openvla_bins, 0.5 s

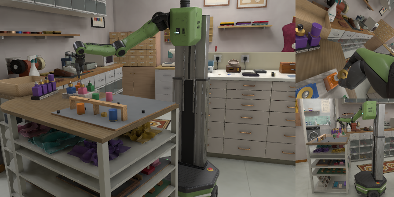R -475 -155 1733, 2 97 25, -31 -23 92, 14, tips 15 26 124, 15 65 125, 6 45 63, -10 42 56. Base. Camera 1260, -2 -97 -24

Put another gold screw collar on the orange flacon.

127 130 128 125 130 129 0 129 128 127 128 128 128 128 128 128 128 129 127 128 128 128
